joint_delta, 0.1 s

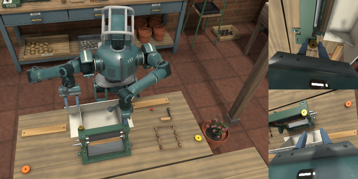R joints 105 77 -67 124 -84 103 47, 386 -330 315, 42 -1 -91, -2 -100 0, 46. L joints 115 -1 -103 65 -62 90 148, 486 -53 242, 1 2 -100, -100 9 -1, 34. Torso joints 344. Base. Camera 1287 -257 1372, -66 20 -73, 24 97 5

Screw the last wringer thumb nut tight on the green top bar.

L495501507498494505440500 B500500500
